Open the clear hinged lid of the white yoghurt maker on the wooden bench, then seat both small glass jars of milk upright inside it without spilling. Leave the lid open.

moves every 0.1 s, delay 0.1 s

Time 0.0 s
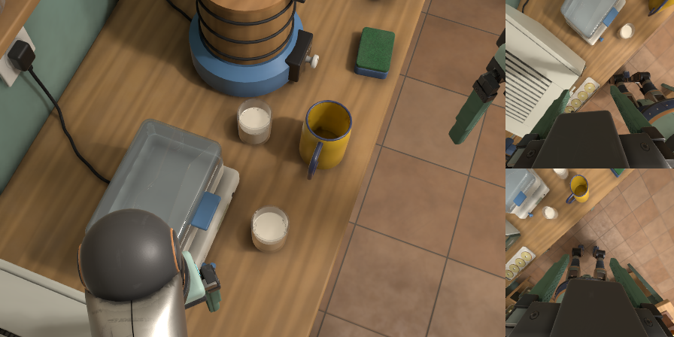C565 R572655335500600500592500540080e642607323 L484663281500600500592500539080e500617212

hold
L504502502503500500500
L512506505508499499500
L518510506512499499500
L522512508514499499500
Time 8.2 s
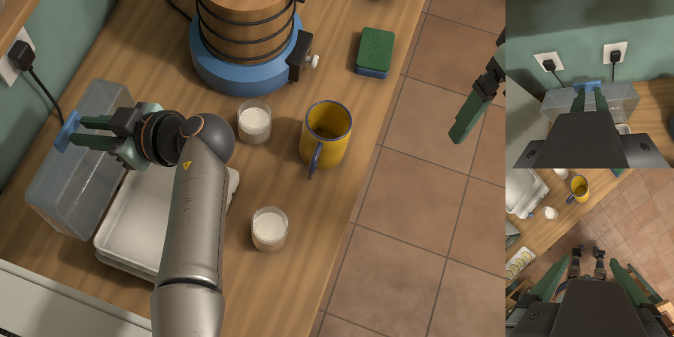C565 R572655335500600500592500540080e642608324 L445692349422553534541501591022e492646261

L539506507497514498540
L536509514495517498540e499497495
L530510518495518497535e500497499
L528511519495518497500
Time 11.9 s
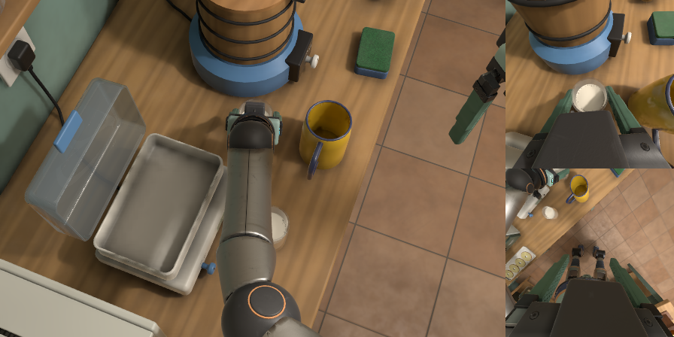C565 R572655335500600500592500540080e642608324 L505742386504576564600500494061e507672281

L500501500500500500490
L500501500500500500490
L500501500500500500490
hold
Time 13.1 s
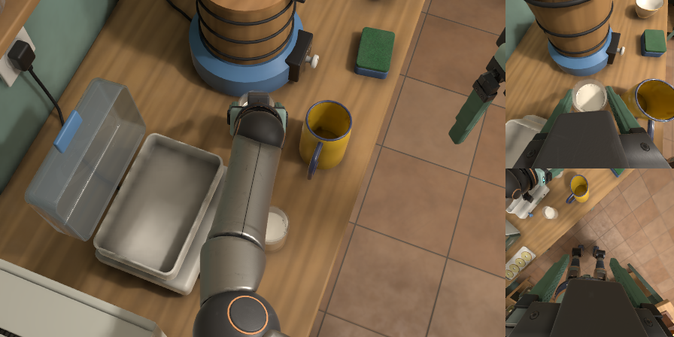C565 R572655335500600500592500540080e642608324 L505724380499577564600500502061e500657276

L484475479501483500500
L483481479500483500500
L482484481500483500500e497484489
L480486482500482500500
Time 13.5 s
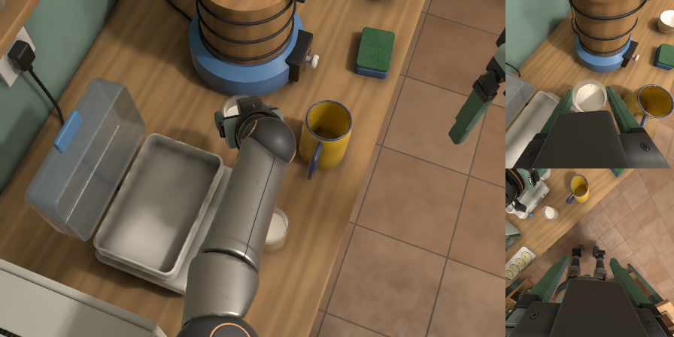C565 R572655335500600500592500540080e642608324 L498714370483577562596500527061e496647268

L481488483500482500500
L480491485501483500500
L479494487501483501500
L479495488500483500500
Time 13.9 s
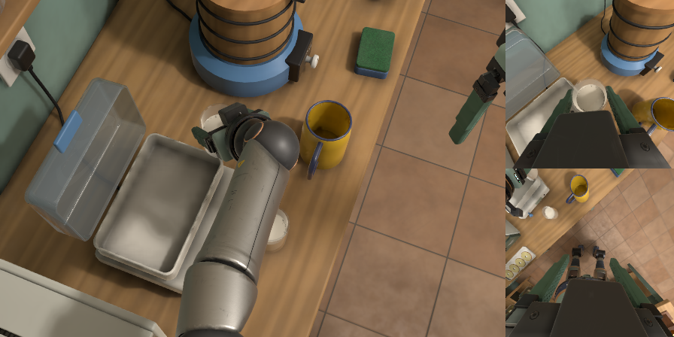C565 R572655335500600500592500540080e642608324 L489710363467577555586499552061e495643264

L479497489500482500500
L478499490500483500500
L476503489500483500500
L475510487500484500500
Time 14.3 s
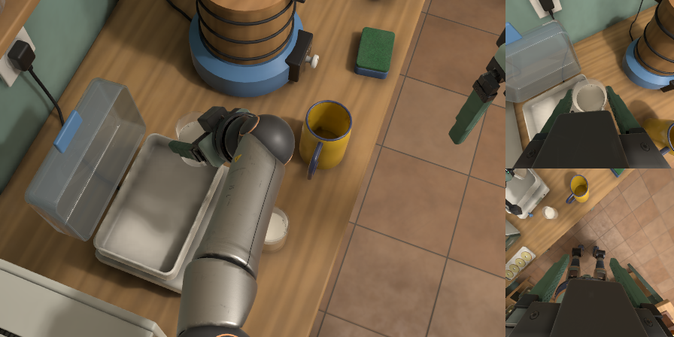C565 R572655335500600500592500540080e642608324 L479710358454577544569500572061e496642265

L475516485500486501500
L480518486500491500500
L487515489
L494509494
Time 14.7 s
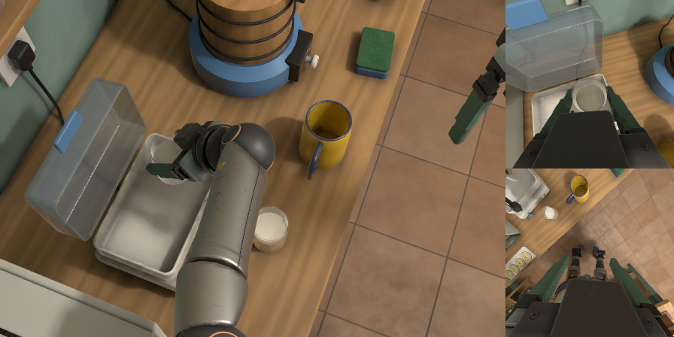C565 R572655335500600500592500540080e642608324 L469717353447577535555500583061e495646266

hold
hold
hold
L501509500501500501500
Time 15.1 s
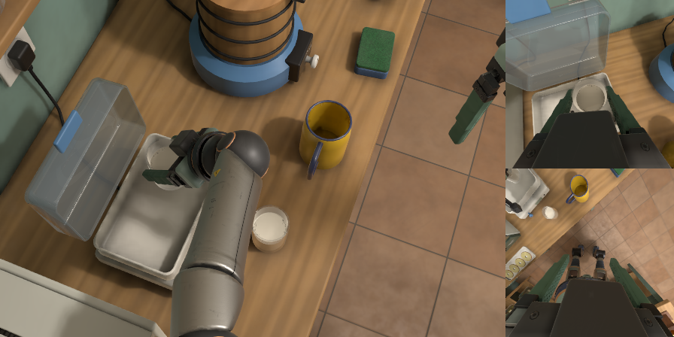C565 R572655335500600500592500540080e642608324 L468718352447577535555500583061e494647265

L501520500
L501525500
L500522500
L500516500
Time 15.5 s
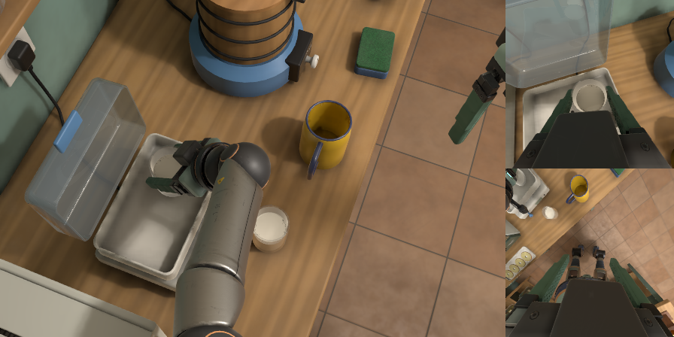C565 R572655335500600500592500540080e642608324 L468727352446576536555500583061e494651266

L500510500
L501504500
hold
hold
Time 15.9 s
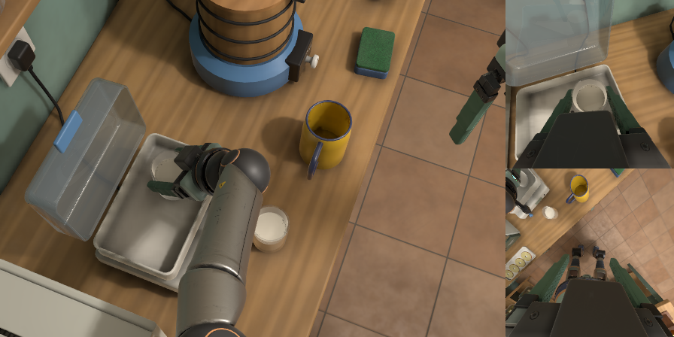C565 R573655335500600500592500540080e642608324 L468730352446576536555500583061e495654267

L500500500500500500500
hold
hold
hold
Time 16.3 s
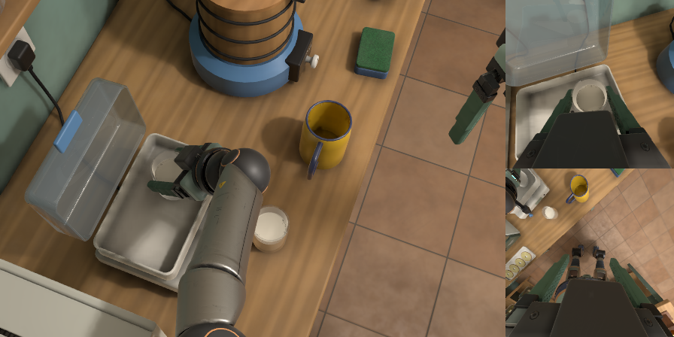C565 R572655335500600500592500540080e642608324 L468730352446576536555500583061e495654267

L500500500500500500512
L500502500
L501503500
L501502500
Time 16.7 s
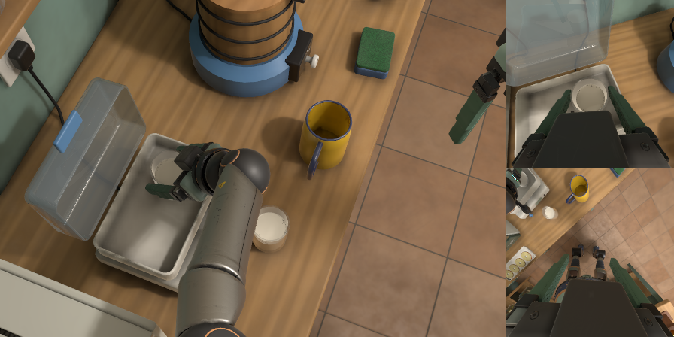C565 R572655335500600500592500540080e642608324 L468730352446576536555500583073e495654267

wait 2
L500499499
L502492498
L506482496500499500507
L512475493
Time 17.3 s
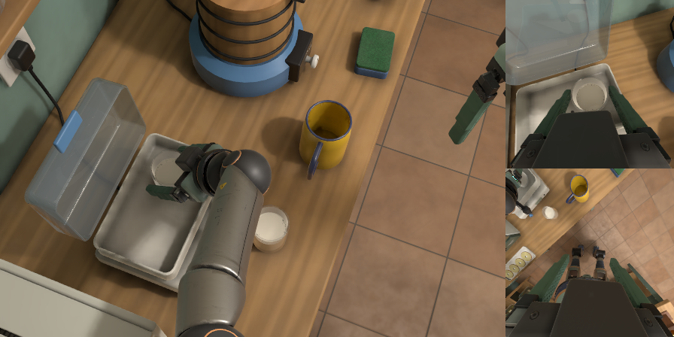C565 R572655335500600500592500540080e642608324 L469729352446576536555500583073e494653267

L517473490499500499500
L527484485498500497500e498485491
L538500481496500495500
L543509479495500493500
